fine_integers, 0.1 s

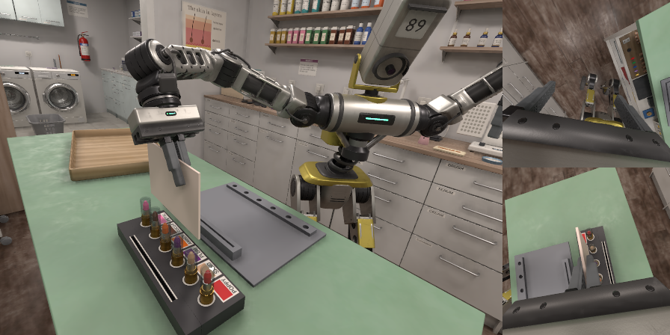R 482 -532 210, 40 34 -85, 62 -78 -2, 4. L 337 222 305, 0 0 -100, 0 -100 0, 110. Base. Camera 884 -457 398, -92 9 -37, 6 99 9
48214,-53200,20991,-26901,-9319,-7581,372,33699,22222,30463,-31413,-27,-28,11000,0,0,0

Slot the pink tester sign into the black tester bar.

51889,-55606,18788,-26982,-9262,-7750,18,33717,22218,30470,-31418,-26,-8,11000,5,9,3
